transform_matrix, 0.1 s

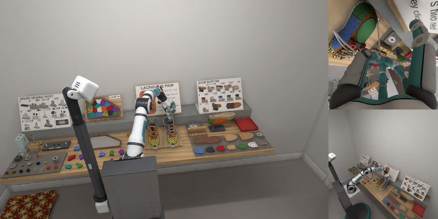R 718 -320 205, 0 -50 -87, -17 -85 49, 0, tips 0 -6 135, 89 -29 145, 6 4 137, -5 4 137, -89 -29 145. Base. Camera -838 -131 1203, 85 -6 -53, -10 -99 -5
matrix: 0.986 -0.169 -0.005 0.718 -0.149 -0.853 -0.500 -0.320 0.080 0.493 -0.866 0.205; gripper: 0.000; thumb: 0.000 -0.006 0.135; index: 0.089 -0.029 0.145; middle: 0.006 0.004 0.137; ring: -0.005 0.004 0.137; little: -0.089 -0.029 0.145
base: 0.000 0.000 0.000

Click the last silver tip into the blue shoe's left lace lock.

matrix: 0.988 -0.154 0.003 0.720 -0.131 -0.851 -0.509 -0.319 0.080 0.503 -0.861 0.213; thumb: 0.000 0.006 0.125; index: 0.089 -0.028 0.145; middle: -0.004 -0.005 0.127; ring: 0.004 -0.006 0.127
